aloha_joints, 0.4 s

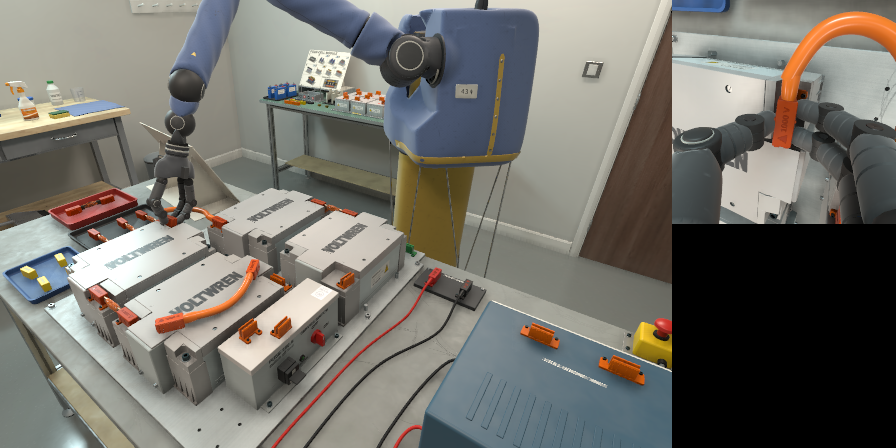R joints 22 124 -70 107 -26 4 -48, 346 -955 13, 26 -23 -94, -72 60 -35, 13, tips 0 -17 176, 15 19 177, -15 17 177. Torso joints 759. Base. Camera 1341 -595 538, -86 10 -50, 11 99 0
[0.389, 2.156, -1.213, 1.876, -0.451, 0.072, -0.837, 0.08, 0.000, -0.017, 0.176, 0.015, 0.019, 0.177, -0.015, 0.017, 0.177, 0.759, 0.000, 0.000, 0.000]

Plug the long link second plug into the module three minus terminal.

[0.448, 2.167, -1.321, 1.940, -0.304, -0.082, -0.871, 0.00, 0.000, 0.006, 0.165, 0.015, 0.002, 0.171, -0.015, 0.002, 0.171, 0.759, 0.000, 0.000, 0.000]
